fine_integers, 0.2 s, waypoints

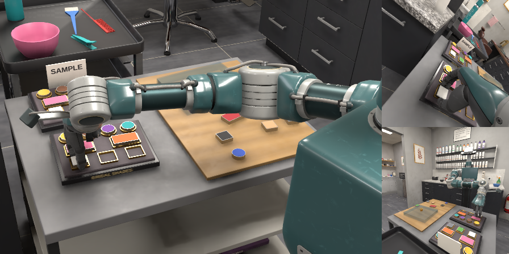R 638 103 40, 0 0 -100, 94 -35 0, 31, tips 15 23 125, 24 70 126, 7 69 125, -10 43 56, -22 42 51. Camera -156 518 734, 60 -55 -57, -66 -75 4
63815,10270,4029,-25814,-17887,70,3079,1483,2344,12451,2408,6991,12550,652,6855,12471,-981,4287,5554,-2202,4178,5084

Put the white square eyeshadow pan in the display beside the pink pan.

63893,9914,5765,-25809,-17885,69,4436,1489,1690,12450,2400,7588,12544,652,7855,12571,-982,4187,5854,-2202,4078,5384
